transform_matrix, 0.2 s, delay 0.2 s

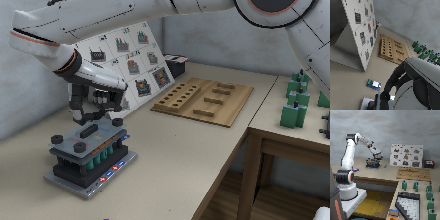R 714 11 98, 11 -5 -99, -16 -99 4, 9, tips 23 45 154, 25 86 156, 9 64 89, -15 60 80, -31 59 72. Base. Camera 173 497 469, 51 -74 -44, -83 -56 0
matrix: 0.981 -0.159 0.111 0.714 -0.154 -0.987 -0.055 0.011 0.118 0.037 -0.992 0.098; gripper: 0.009; thumb: 0.023 0.045 0.154; index: 0.025 0.086 0.156; middle: 0.009 0.064 0.089; ring: -0.015 0.060 0.080; little: -0.031 0.059 0.072
base: 0.000 0.000 0.000

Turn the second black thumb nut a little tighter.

matrix: 0.956 -0.274 0.102 0.713 -0.268 -0.961 -0.068 0.011 0.117 0.038 -0.992 0.098; gripper: 0.000; thumb: 0.026 0.060 0.148; index: 0.028 0.070 0.148; ring: -0.015 0.060 0.079; little: -0.030 0.059 0.073
